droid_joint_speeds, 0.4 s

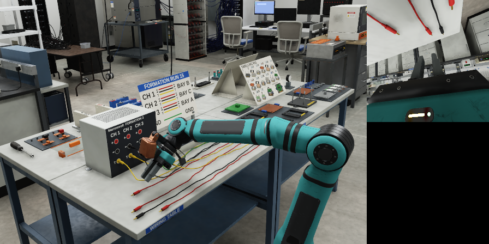R joints -1 -19 119 48 65 -81, 526 157 119, 30 68 -67, -92 40 -1, 20. Camera -305 1071 795, 54 -77 -35, -83 -56 -5

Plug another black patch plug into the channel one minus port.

[-0.12, 0.06, 0.21, 0.09, 0.08, -0.45, 0.82]
